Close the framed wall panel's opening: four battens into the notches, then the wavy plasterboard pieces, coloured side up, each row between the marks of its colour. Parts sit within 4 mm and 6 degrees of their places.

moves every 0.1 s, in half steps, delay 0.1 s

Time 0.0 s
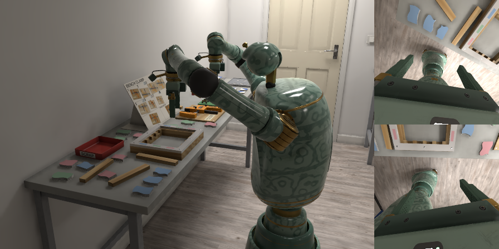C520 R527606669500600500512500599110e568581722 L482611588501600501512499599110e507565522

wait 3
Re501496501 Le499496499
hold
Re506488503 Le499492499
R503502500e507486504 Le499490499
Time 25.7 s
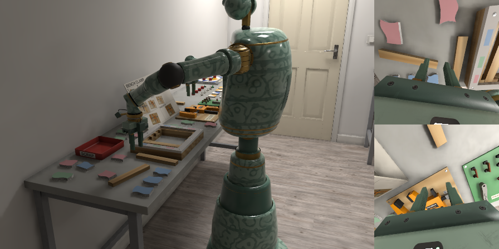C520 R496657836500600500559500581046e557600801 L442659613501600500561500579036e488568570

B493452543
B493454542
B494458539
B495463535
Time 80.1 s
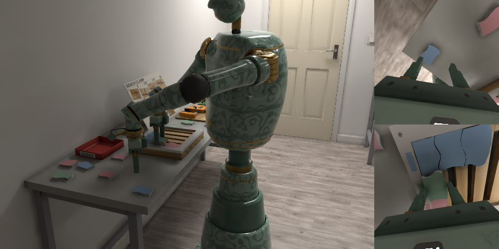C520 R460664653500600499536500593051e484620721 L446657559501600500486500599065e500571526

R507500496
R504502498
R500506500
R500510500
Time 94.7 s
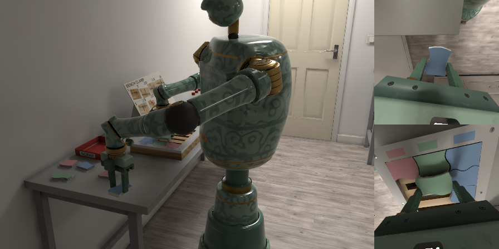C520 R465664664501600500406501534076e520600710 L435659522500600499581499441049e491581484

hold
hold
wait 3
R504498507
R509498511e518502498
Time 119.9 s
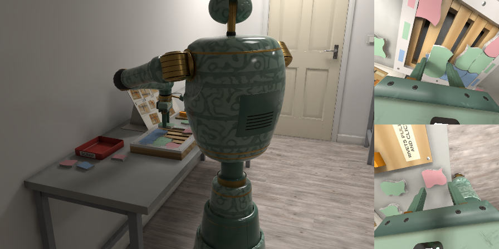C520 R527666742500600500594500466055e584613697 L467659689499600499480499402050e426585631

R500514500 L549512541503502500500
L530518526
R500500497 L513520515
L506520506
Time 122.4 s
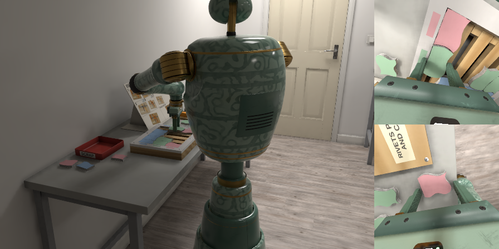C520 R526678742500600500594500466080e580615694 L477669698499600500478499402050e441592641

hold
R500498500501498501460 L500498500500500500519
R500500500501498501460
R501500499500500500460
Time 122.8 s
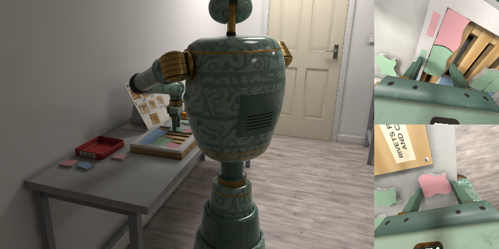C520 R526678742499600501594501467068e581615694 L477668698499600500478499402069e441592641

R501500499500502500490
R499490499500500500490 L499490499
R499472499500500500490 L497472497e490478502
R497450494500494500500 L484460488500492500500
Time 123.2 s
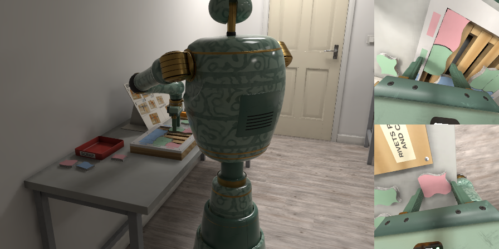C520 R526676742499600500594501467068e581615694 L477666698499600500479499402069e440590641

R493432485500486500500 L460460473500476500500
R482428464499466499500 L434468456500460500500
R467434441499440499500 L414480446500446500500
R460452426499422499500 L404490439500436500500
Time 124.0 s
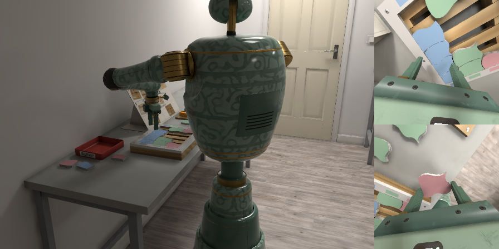C520 R514658719499600500586500551068e581616693 L444659677500600500555500417069e415581616

R461500427499418499500 L408500440497424500500
R464500427497418500500 L411500443499424499500
R463500429497418500500e471512481 L412500444500424500500
R463500429499416499500e468514478 L412500441500424500500
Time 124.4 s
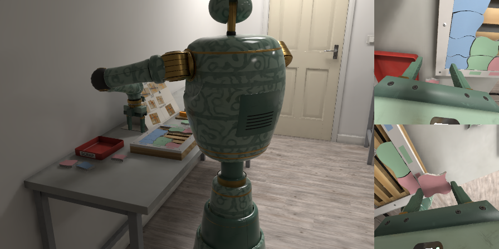C520 R506658703499600499541501591068e576618689 L425659664501600499591499459069e409578600

R462500430499416499500e466510478 L412500441500424500500
R463500432499418499500e466506478 L412498444499424501500
R463498429499418499500e464506477 L412498444499424501500
R463498426500418500500 L414500443500424500500
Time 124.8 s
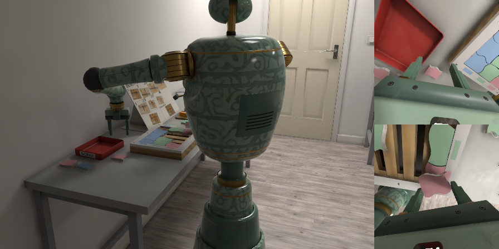C520 R498658689500600499480501598068e568620685 L406659652501600499599499515069e406575587

R460500423500418500500 L412500441500424500500
R458502422499418499500 L409498441500424500500
R456502419499418499500e452506460 L408500440500424500500
R458504422499424501500e456508456 L407500439499424501500
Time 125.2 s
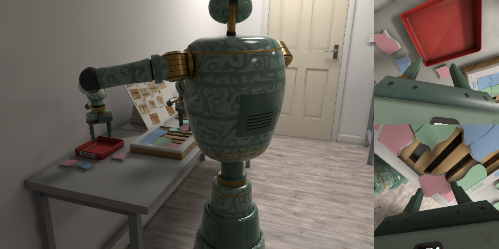C520 R488658672501600499427501568068e558621678 L387659639502600500574499567069e406574578

R466508434499440501500e465504461 L407500439499428501500
R475512448500458500500e472502468 L405502437500430500500
R484518465500476500500 L407508439500434500500
R490520479500488500500 L418516447500444500500
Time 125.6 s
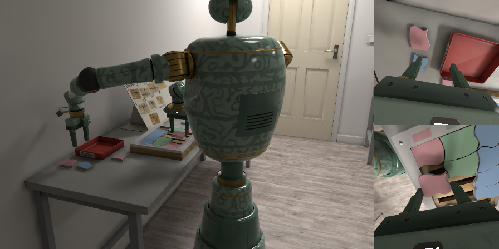C520 R483661660501600500409501541068e553622671 L367660626502600500531499595069e406574575

R496518493 L435526458499458501500
R500514500 L455530471500472503500
R501508501 L477532486
R503504500 L491530495500498500500
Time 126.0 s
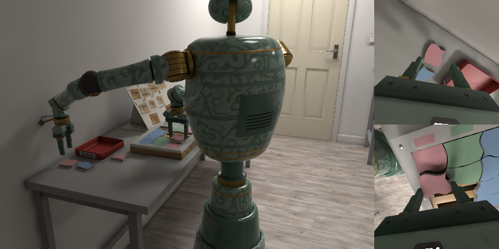C520 R482664659501600500408501539068e552622670 L356666619501600501509499600069e406578580

L499522499500500500500
L500514500
R500498500 L501506499
hold
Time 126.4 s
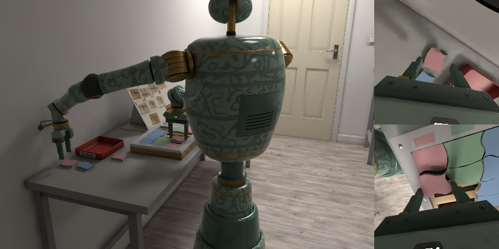C520 R482664659501600500408501539068e553623670 L355669619501600501509499600069e407581582

hold
L500500500
hold
hold
hold
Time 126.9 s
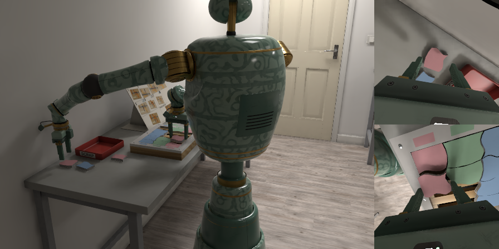C520 R482664659501600500408501539068e553622670 L355669619501600501509499600069e407581582

R499500499500498500500 L506512497e500498503
R496500499500494500500 L508524494
R496502499 L508530494
R499502499 L504530496
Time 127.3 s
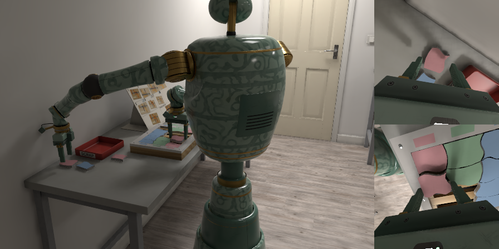C520 R481665659501600500407501537068e552622670 L357673618501600501509499600069e407582583

R501506499 L503524497
R501508499 L501518499500498500500
R500510500 L501512501
R500508500 L500508500
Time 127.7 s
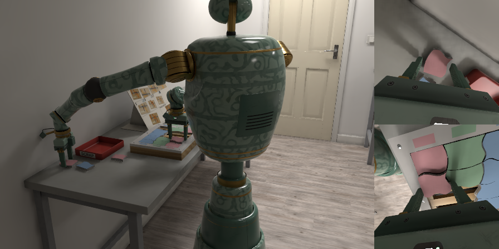C520 R481666659501600500407501537068e552623669 L357678618501600501508499600069e408585585

hold
R501500499
hold
hold
R500500500500500500513 L500500500500500500460
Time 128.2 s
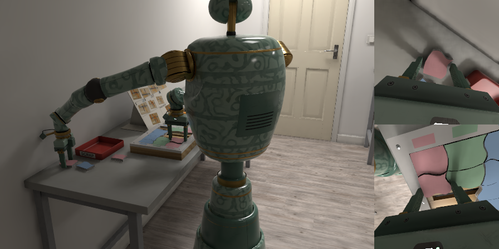C520 R481667659501600500407501537068e552623669 L357678618501600501508499600069e408586585

L500500500500500500460
L503500500500500500460
L503500500500500500490
R501496501 L500496500500500500490
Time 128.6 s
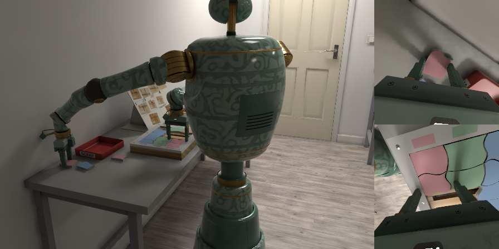C520 R481667659501600500407501537081e552623669 L357678618501600501508499600055e408586585

R503480503 L500482500500500500490
R504466507 L501460501
R518460522500496500500 L511438503500502500500
R531466540500492500500 L527424509500504500500
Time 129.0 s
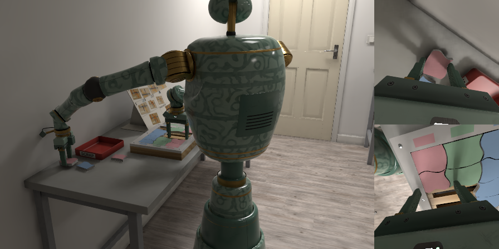C520 R482662660501600500407501536081e553622672 L357673618501600501508499600055e407580580

R537476554500488500500 L557428521500506500500
R540486560499486499500e538500533 L584440533500506500500
R541492561499484499500e540502527 L604462541500508500500
R542496560500484500500 L613482544499510499500
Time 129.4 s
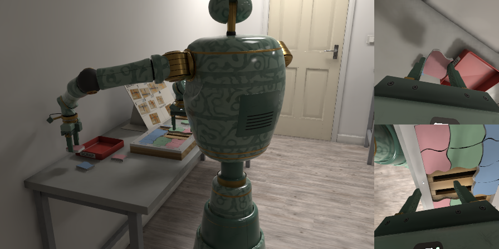C520 R488658670501600500404501529081e558621678 L368661622500600501512499599055e406573571

R541498561500484500500 L616494547499510499500
R541500561500484500500 L617500548500510500500
R541500561501482499500 L619500547501510499500
R542500560501482499500e537500516 L619500547501512499500e495502534
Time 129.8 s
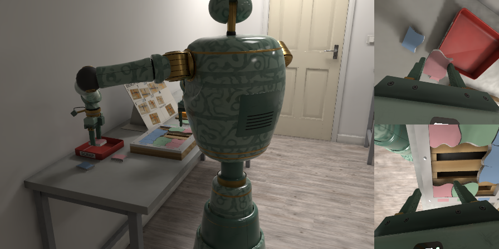C520 R498658685500600500401500516081e570621685 L395659633500600500520500598055e406572571

R542500560499482499500e536500512 L616500547500512500500
R541500561499482499500e536498515 L617500548500512500500
R541500561500480500500e533496515 L617500545500512497500
R541498561500480500500e534496513 L617498545500512497500
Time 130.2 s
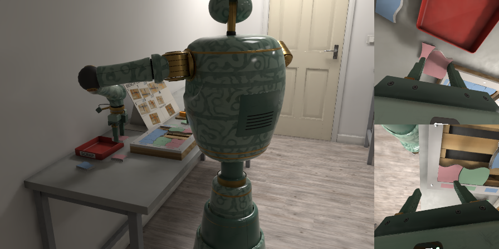C520 R507658698501600499400501502081e577620688 L420659643500600500528500596055e405573582

R542498560501482499500e530496512 L617498545500512500500
R542500560501482499500 L619498547500510500500
R541500561500480500500 L619498547501510499500
R541498561500482500500 L616498544501512499500
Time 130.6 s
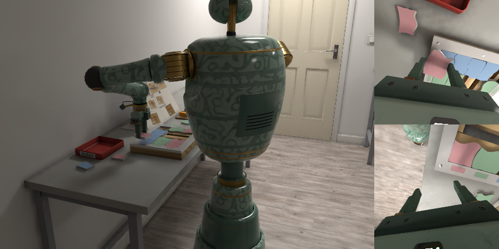C520 R516658711501600500401501487081e584619690 L445659653501600500536500593055e409577601

R541498558500482500500 L616500544501512499500
R542498560500482500500 L617500545501512499500
R541500561500482500500e516492507 L617498545501510499500
R541498561501482499500e513492507 L618498544500510500500
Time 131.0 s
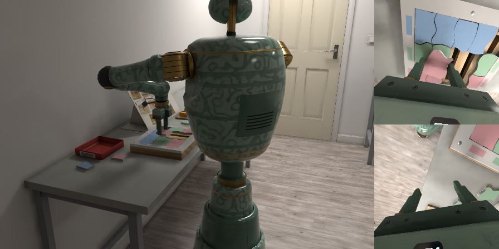C520 R524658724500600499403500474081e588617693 L469659663501600500544499590055e419581623

R541498558501484499500e513490510 L616498544500510500500
R540498560500486500500 L616498544501510499500
R541498561500486500500 L606498540501508499500
R541498558501486499500 L591498535501506499500
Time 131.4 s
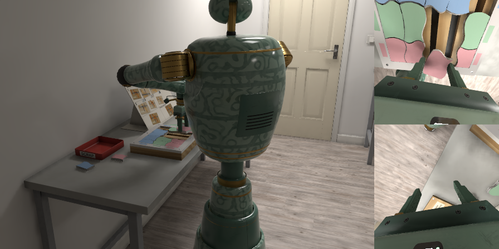C520 R533658737501600499407500463081e591614695 L493659673501600500550500586055e436583641

R537498551503490500500 L571498527501504499500
R528500540500492500500 L551498519
R516498524500496500500 L527498509
hold
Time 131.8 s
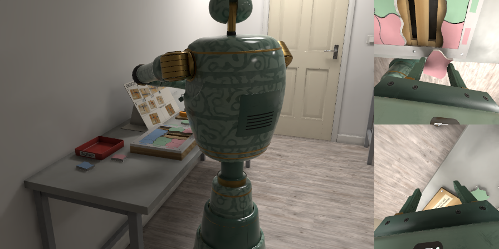C520 R540658748501600499410500456081e591611698 L507659678501600500552500585055e446584647

hold
hold
hold
hold
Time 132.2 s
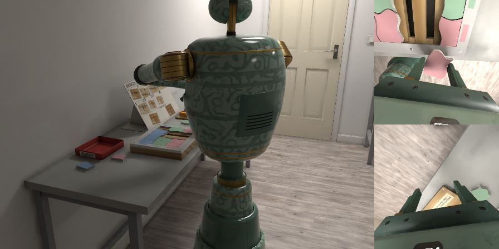C520 R540658748501600500410501456081e592611698 L507659679501600500552499585055e446584647

B501499503
B503495515
B507490533
B511486549
B514483560
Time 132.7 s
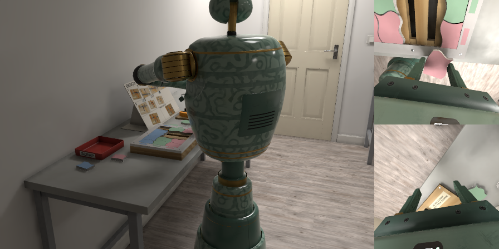C520 R532657750501600500413501450081e585611706 L504659679501600501547499589055e444584643

B515482567
B515481568
B514482563
B511485553
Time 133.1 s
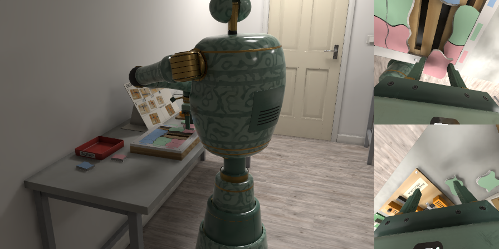C520 R507658755501600500425501434081e567611722 L493659680501600501528499596055e441584632

B508489540
B505493524
hold
hold
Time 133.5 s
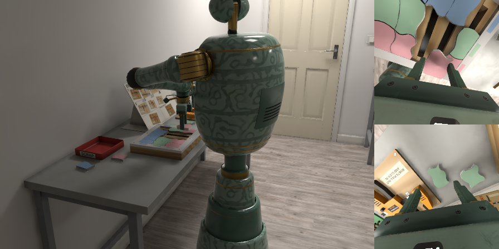C520 R493658755501600500432501427081e560611727 L487659679501600501519499598055e441584628

hold
hold
hold
R506506497500500500481 L500506497500498500500
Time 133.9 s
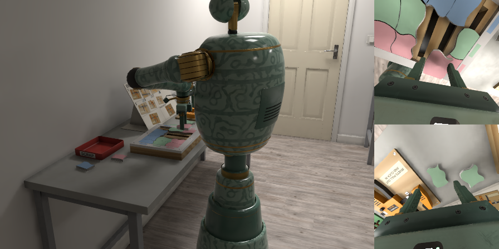C520 R494658755501600500432501427081e560611727 L487659679501600501519499598055e441584628

R510514493 L501514493
R508526494 L501518493500498500500
R506534497 L500518497
R503534497 L500520500
